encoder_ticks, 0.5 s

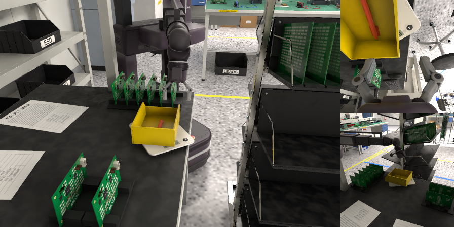R joints 35 105 114 -3 -70 10, 667 -451 148, 24 -24 -94, 71 71 0, 66. Torso joints 572. Camera 1288 -951 548, -69 53 -49, 61 79 0
2450,105,114,2010,1247,2164,66,572

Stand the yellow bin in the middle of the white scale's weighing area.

2451,106,115,2012,1238,2163,66,591
